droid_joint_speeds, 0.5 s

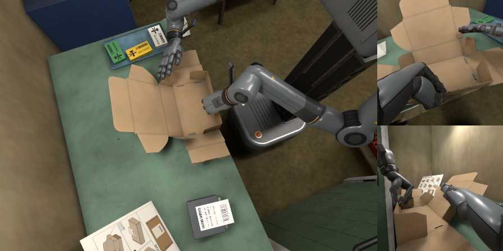R joints 16 28 -6 68 110 -66 -53, 559 -167 860, -9 79 -61, 75 45 48, 28, tips 58 103 74, 33 143 96, 6 153 102, -22 144 97. L joints 16 21 -44 106 18 -75 64, 493 4 868, -26 -34 -91, -96 -4 28, 0, tips 16 -33 122, 23 -45 123, 6 -52 123, -13 -56 120. Torso joints 742. Base. Camera 698 296 1657, -10 -28 -96, -93 36 -1

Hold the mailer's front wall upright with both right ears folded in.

[-0.10, 0.01, 0.00, 0.09, -0.06, -0.07, -0.38, 0.71, 0.000, 0.000, 0.000, 0.000, 0.000, 0.000, 0.000, 0.000, 0.000, 0.000, 0.000, 0.000, 0.04, -0.02, 0.01, -0.03, 0.06, -0.06, -0.01, 1.00, 0.000, 0.000, 0.000, 0.000, 0.000, 0.000, 0.000, 0.000, 0.000, 0.000, 0.000, 0.000, 0.000, 0.000, 0.000, 0.000]
